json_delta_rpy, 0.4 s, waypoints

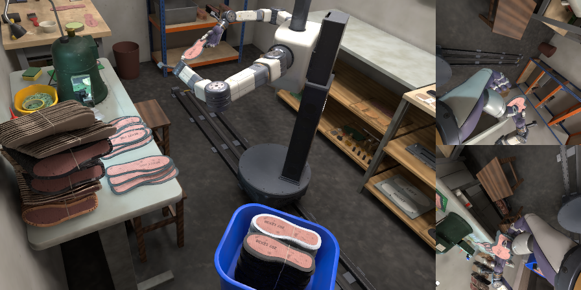R 577 -76 917, 25 97 2, 14 -1 -99, 0, tips 15 40 125, 21 55 126, 4 54 125, -12 50 122, -28 52 109. L 558 178 902, 35 -92 17, -20 10 97, 47, tips 15 -16 125, 21 -78 125, 4 -78 125, -13 -78 122, -28 -80 109. Base. Camera -236 1547 1706, 29 -70 -65, -90 -43 6

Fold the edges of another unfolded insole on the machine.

{"right": {"position": {"x": -28.4, "y": 20.4, "z": 1.7}, "rotation": {"roll": -0.1, "pitch": -0.1, "yaw": 16.1}, "thumb": {"thumb_x": 0.1, "thumb_y": 14.9, "thumb_z": -5.8}, "index": {"index_x": -0.6, "index_y": -8.4, "index_z": -3.2}, "middle": {"middle_x": 0.1, "middle_y": -2.2, "middle_z": -1.1}, "ring": {"ring_x": 0.4, "ring_y": -2.1, "ring_z": -0.9}, "little": {"little_x": 0.1, "little_y": 0.0, "little_z": 0.0}}, "left": {"position": {"x": -43.0, "y": -13.3, "z": 2.3}, "rotation": {"roll": 3.7, "pitch": -0.4, "yaw": -22.1}, "thumb": {"thumb_x": 0.1, "thumb_y": 0.1, "thumb_z": 0.2}, "middle": {"middle_x": 0.0, "middle_y": -0.2, "middle_z": 0.0}, "ring": {"ring_x": 0.0, "ring_y": -0.2, "ring_z": 0.0}, "little": {"little_x": 0.0, "little_y": -0.1, "little_z": 0.0}}, "base": {"forward": 0.1, "left": 0.0, "turn_left": 0.0}}
